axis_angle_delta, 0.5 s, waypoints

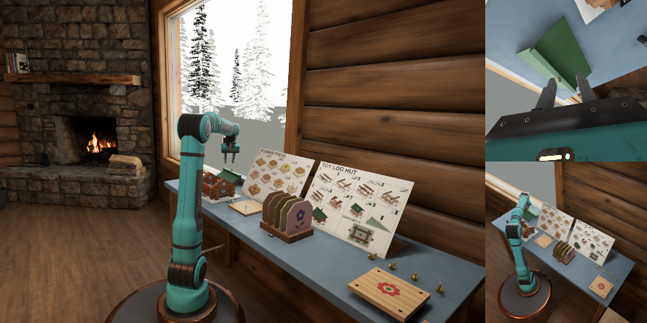R 615 439 162, 16 30 -94, -88 47 0, 38. Base. Camera -448 -938 540, 63 74 -21, 76 -64 3

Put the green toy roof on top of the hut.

position: 5.7 2.6 -2.7; rotation: 0.03 -0.02 1.00 18.5
base: 0.0 0.0 0.0
